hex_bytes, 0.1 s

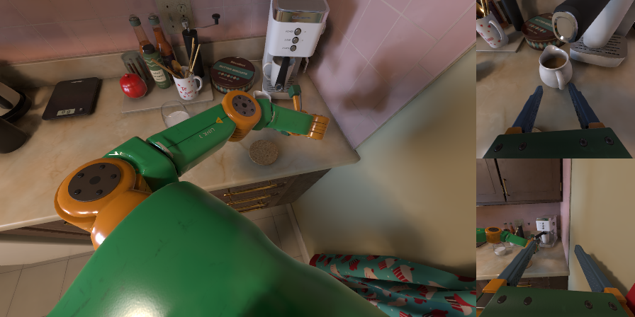R 378 183 10, -18 7 98, 98 13 17, 80. L 105 463 419, -32 62 71, 92 3 39, 53. Camera 509, 0 88 47, 100 0 0

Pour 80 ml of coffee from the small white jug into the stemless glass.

8008007FB8008008000008038027FA7F97FC7F75BF
